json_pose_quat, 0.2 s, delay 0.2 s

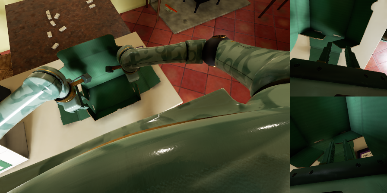R 452 -76 73, 28 2 -96, 96 5 29, 23. L 367 155 126, 9 -5 -99, -99 -6 -9, 36. Base. Camera 98 -21 628, 36 -15 -92, -38 -93 0
{"right": {"position": [0.452, -0.076, 0.073], "rotation": [0.097, 0.682, 0.717, 0.107], "gripper": 0.023}, "left": {"position": [0.367, 0.155, 0.126], "rotation": [0.015, -0.725, 0.687, -0.049], "gripper": 0.036}, "base": [0.000, 0.000, 0.000]}

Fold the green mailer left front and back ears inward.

{"right": {"position": [0.451, -0.078, 0.061], "rotation": [0.090, 0.683, 0.718, 0.095], "gripper": 0.022}, "left": {"position": [0.370, 0.166, 0.101], "rotation": [0.026, -0.726, 0.687, -0.031]}}
